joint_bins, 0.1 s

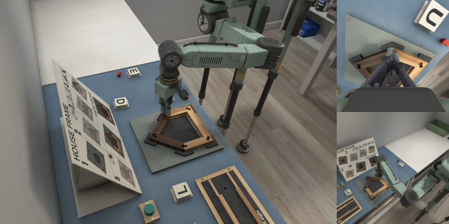R joints -94 97 81 108 -99 -96 54, 590 304 56, 1 0 -100, -93 -36 -1, 0. Torso joints 591. Base. Camera 895 918 755, -32 -62 -72, -91 42 4

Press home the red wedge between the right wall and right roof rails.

128 128 128 127 128 128 129 0 128 128 128 128
